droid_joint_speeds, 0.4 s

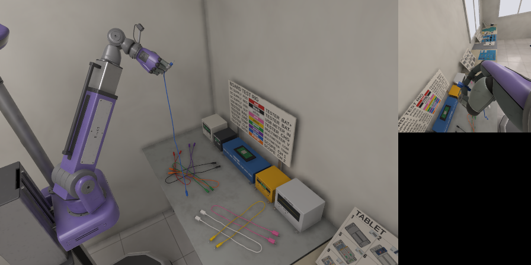R joints -23 138 92 -50 -104 107, 556 48 738, 75 3 -66, -5 -99 -11, 0, tips 18 38 104, 20 57 104, 7 33 70, -8 29 64, -17 31 56. Torso joints 697. Base. Camera 167 -891 1098, 37 73 -57, 85 -52 -12

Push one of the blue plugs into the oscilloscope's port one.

[0.00, 0.00, 0.000, 0.00, 0.00, 0.00, 1.00, 0.000, 0.000, 0.000, 0.000, 0.000, 0.000, 0.000, 0.000, 0.000, 0.000, 0.000, 0.000, 0.000, 0.000, 0.000, 0.000, 0.000, 0.000, 0.000]
